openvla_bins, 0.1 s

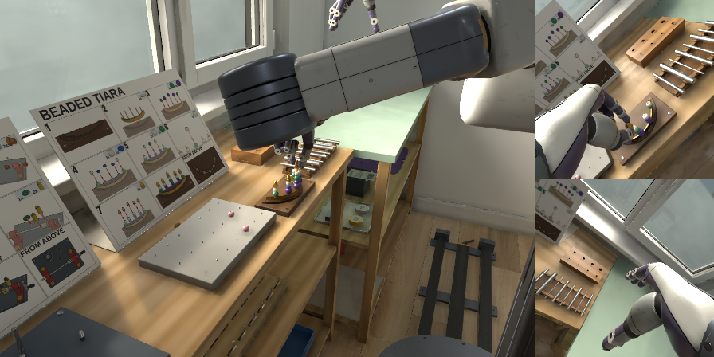R 227 -399 1087, 1 90 44, -89 -19 41, 96, tips 15 -12 123, 21 106 124, 4 106 125, -13 107 122, -28 104 102. L 67 -40 933, 8 86 51, 75 29 -60, 1, tips 14 -35 124, 16 -59 126, 6 -44 70, -10 -41 62, -21 -40 56. Base. Camera 475, -1 -90 -44

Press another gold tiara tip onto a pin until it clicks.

128 128 128 128 128 128 255 128 128 128 128 128 128 128 128 128 128 128 128 128 128 128 128 130 129 128 128 128 1 128 128 128 128 128 128 128 128 128 128 128 128 128 128 128 128 128 128
